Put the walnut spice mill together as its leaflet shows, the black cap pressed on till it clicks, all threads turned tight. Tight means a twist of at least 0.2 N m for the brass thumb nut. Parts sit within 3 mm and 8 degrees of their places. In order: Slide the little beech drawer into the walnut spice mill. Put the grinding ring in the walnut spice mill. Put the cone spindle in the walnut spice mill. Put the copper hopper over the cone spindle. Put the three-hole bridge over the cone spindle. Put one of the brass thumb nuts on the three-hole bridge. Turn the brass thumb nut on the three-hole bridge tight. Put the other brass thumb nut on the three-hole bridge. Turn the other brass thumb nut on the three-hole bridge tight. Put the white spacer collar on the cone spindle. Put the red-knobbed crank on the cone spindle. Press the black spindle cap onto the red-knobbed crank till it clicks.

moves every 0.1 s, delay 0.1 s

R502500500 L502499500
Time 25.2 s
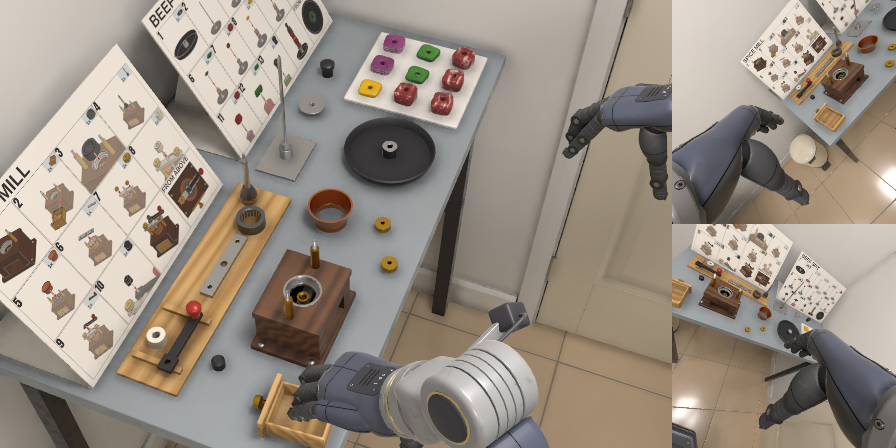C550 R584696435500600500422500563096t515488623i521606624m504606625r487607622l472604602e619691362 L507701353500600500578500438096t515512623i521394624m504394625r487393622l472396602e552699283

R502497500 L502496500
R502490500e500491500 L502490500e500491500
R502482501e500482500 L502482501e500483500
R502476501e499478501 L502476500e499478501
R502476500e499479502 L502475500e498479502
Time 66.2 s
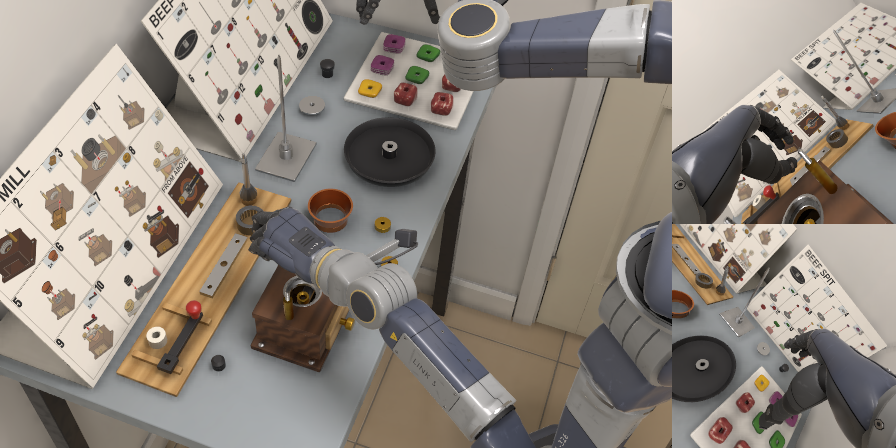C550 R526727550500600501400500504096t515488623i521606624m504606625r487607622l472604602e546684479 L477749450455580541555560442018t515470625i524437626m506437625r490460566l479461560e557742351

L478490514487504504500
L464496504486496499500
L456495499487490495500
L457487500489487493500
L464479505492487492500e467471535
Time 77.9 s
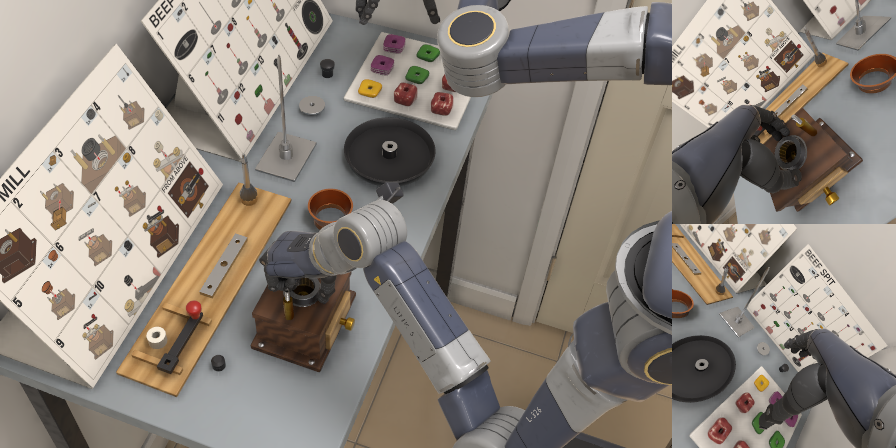C550 R526727551500600500400500504096t515488623i521606624m504606625r487607622l472604602e547689479 L487757436499600500585501447052t515487624i523420626m506420625r490459565l478461560e548740362

Re515532510
R502500499e517530511
Re519529512
Re520526513
Re520523514
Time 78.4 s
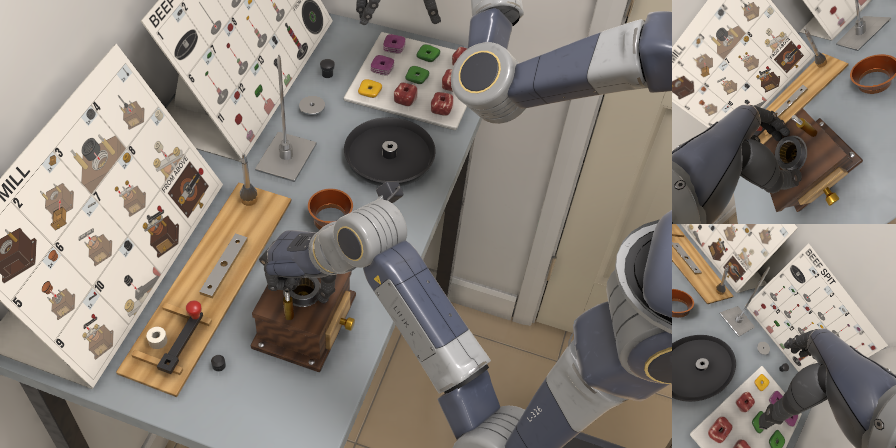C550 R526727551500600501400500504096t515488623i521606624m504606625r487607622l472604602e556707484 L487757436499600500585501447052t515487624i523420626m506420625r490460566l478461560e548740362

Re521521514
Re522518515
Re522516515
Re522514516
Re523512516
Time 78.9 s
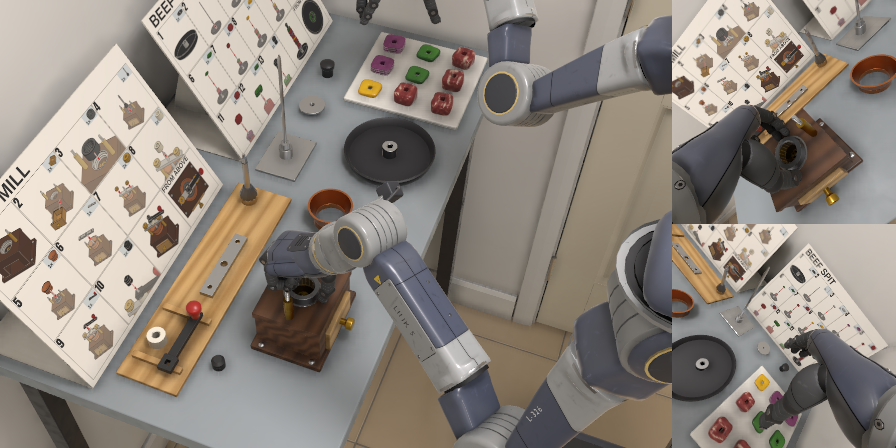C550 R526728551500600501400500504096t515488623i521606624m504606625r487607622l472604602e568718492 L487757436499600500585501447052t515487624i523420626m506420625r490460566l478461560e548740362

Re523509516
R501500499499500500500
hold
hold
hold
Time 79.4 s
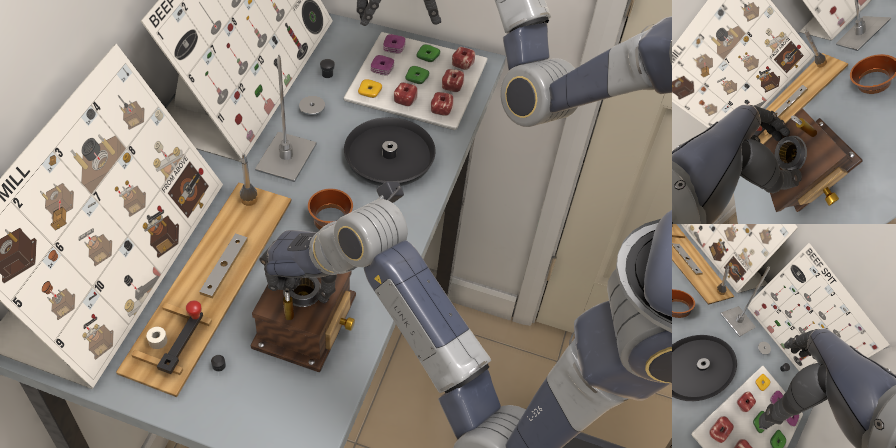C550 R526728551500600500400500504096t515488623i521606624m504606625r487607622l472604602e576722498 L488757436499600500585501447052t515487624i523420626m506420625r490460566l478461560e548740362

Ri499500500m500491500r500498500
Ri497500500m500470494r500475500l501490505
Ri495500500m501448474r501445484l504460505
Ri495500500m502451454r502442458l507438483
Rm502472458r502464448l506450456
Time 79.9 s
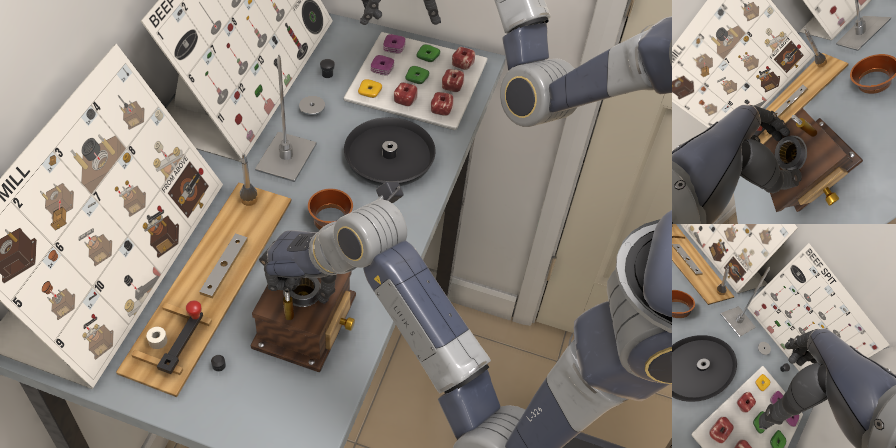C550 R526728551500600500400500504085t515488623i518605624m504572617r488576620l473588609e576722498 L487757436499600500585501447052t515487624i523420626m506420625r490460566l478461560e548740362

Rr501489464l503478457
Rr501499485l500499478
Rl500500494
Rl501500498
Rr500500499l501500498
